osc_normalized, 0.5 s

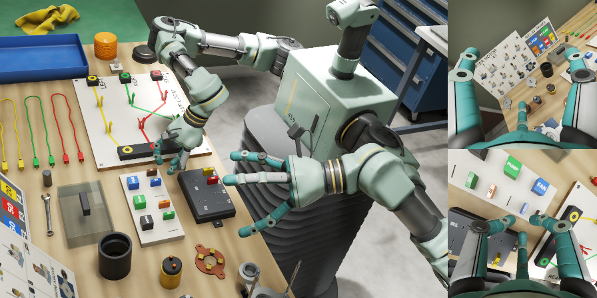R 476 -39 92, 34 -4 -94, -9 -100 1, 29, tips 0 -22 147, 19 11 146, -19 11 146. L 511 319 368, 84 -42 -35, -43 -90 6, 142, tips 0 82 147, 71 -41 147, -71 -41 147. Base. Camera 886 800 971, -43 -63 -65, -88 44 16

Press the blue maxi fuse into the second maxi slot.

[0.079, -0.033, -0.113, 0.004, -0.001, 0.000, 0.60, 0.000, 0.000, 0.000, 0.000, 0.000, 0.000, 0.000, 0.000, 0.000, 0.000, 0.000, 0.000, 0.000, 0.000, 0.000, -1.00, 0.000, 0.000, 0.000, 0.000, 0.000, 0.000, 0.000, 0.000, 0.000, 0.000, 0.000, 0.000]
